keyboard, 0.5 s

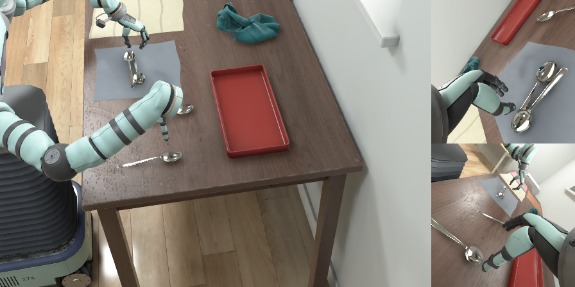R -185 1062 1087, 0 100 0, -13 0 99, 81, tips 13 -7 104, 18 85 105, 3 86 105. L -316 1115 1524, -10 99 0, -99 -10 -3, 26, tips 13 -20 105, 18 -58 105, 3 -58 106. Base. Camera 1192, -3 72 69, 100 5 0

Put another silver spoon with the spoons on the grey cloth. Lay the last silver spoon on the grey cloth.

R> a1 f15 x44 thumb 0 18 0 index 0 -17 0 middle 0 -18 0 L> d37 r5 s57 e14 l2
